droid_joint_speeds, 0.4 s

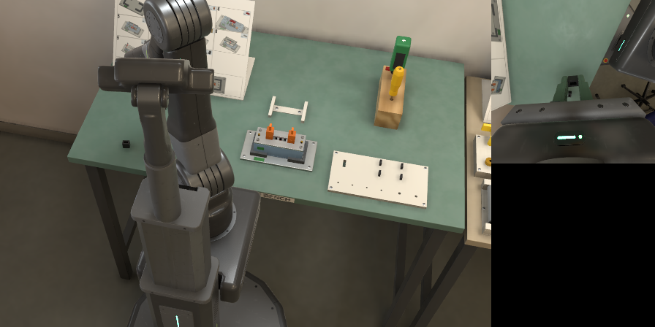R joints -45 14 121 0 45 113, 300 148 156, 0 0 -100, -93 -37 0, 19. Torso joints 509. Base. Camera -759 -253 1432, 59 11 -80, 20 -98 2

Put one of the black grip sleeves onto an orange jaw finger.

[0.97, -0.08, 0.09, 0.01, 0.00, -0.59, 1.00, 0.000, 0.000, 0.000, 0.000]
